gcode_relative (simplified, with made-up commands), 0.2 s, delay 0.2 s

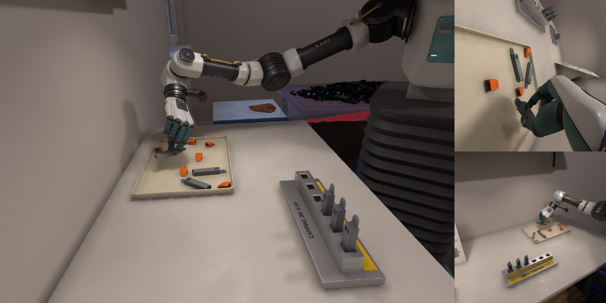R 547 -565 56, 48 -13 -87, 32 95 4, 4, tips 15 33 124, 16 61 125, 6 44 67, -10 40 59, -21 39 53. Base. Camera 993 -53 366, -72 -53 -44, -58 82 -4

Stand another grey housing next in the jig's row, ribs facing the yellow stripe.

G91 G1 X10.9 Y55.3 Z11.9 A11.4 B6.4 C-3.2 S0.0
M100 (thumb) 0.0 1.3 -0.5
M100 (index) 0.5 -1.3 -0.4
M100 (middle) 0.0 0.5 -1.1
M100 (ring) 0.1 0.2 -1.1
M100 (little) -0.2 0.4 -1.1
